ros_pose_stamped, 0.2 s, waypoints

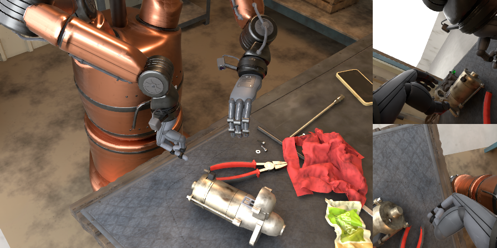R 552 -179 56, 70 31 -65, -59 -26 -76, 0, tips 18 37 68, 14 41 105, 5 37 63, -8 34 55. L 637 -98 166, 37 -25 -90, -41 82 -39, 45, tips 13 -10 105, 18 -68 105, 3 -68 105, -10 -69 102. Camera 1033 -566 750, -56 46 -69, 63 78 0
right_pose: {position: {x: 0.5517, y: -0.1786, z: 0.0561}, orientation: {x: -0.760, y: 0.495, z: -0.228, w: 0.354}}
right_gripper: {position: 0.0000}
right_thumb: {thumb_x: 0.0176, thumb_y: 0.0371, thumb_z: 0.0676}
right_index: {index_x: 0.0144, index_y: 0.0405, index_z: 0.1047}
right_middle: {middle_x: 0.0051, middle_y: 0.0369, middle_z: 0.0626}
right_ring: {ring_x: -0.0083, ring_y: 0.0335, ring_z: 0.0552}
left_pose: {position: {x: 0.6374, y: -0.0985, z: 0.1661}, orientation: {x: -0.244, y: 0.943, z: -0.169, w: 0.150}}
left_gripper: {position: 0.0451}
left_thumb: {thumb_x: 0.0126, thumb_y: -0.0104, thumb_z: 0.1045}
left_index: {index_x: 0.0176, index_y: -0.0679, index_z: 0.1053}
left_middle: {middle_x: 0.0034, middle_y: -0.0683, middle_z: 0.1052}
left_ring: {ring_x: -0.0105, ring_y: -0.0689, ring_z: 0.1024}

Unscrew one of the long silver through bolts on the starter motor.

right_pose: {position: {x: 0.5517, y: -0.1787, z: 0.0563}, orientation: {x: -0.760, y: 0.495, z: -0.228, w: 0.354}}
right_thumb: {thumb_x: 0.0176, thumb_y: 0.0371, thumb_z: 0.0675}
right_index: {index_x: 0.0142, index_y: 0.0404, index_z: 0.1049}
right_middle: {middle_x: 0.0049, middle_y: 0.0367, middle_z: 0.0627}
right_ring: {ring_x: -0.0083, ring_y: 0.0332, ring_z: 0.0558}
left_pose: {position: {x: 0.6448, y: -0.1231, z: 0.1614}, orientation: {x: -0.198, y: 0.954, z: -0.119, w: 0.192}}
left_gripper: {position: 0.0453}
left_thumb: {thumb_x: 0.0127, thumb_y: -0.0101, thumb_z: 0.1046}
left_index: {index_x: 0.0176, index_y: -0.0679, index_z: 0.1050}
left_middle: {middle_x: 0.0034, middle_y: -0.0682, middle_z: 0.1049}
left_ring: {ring_x: -0.0105, ring_y: -0.0687, ring_z: 0.1023}
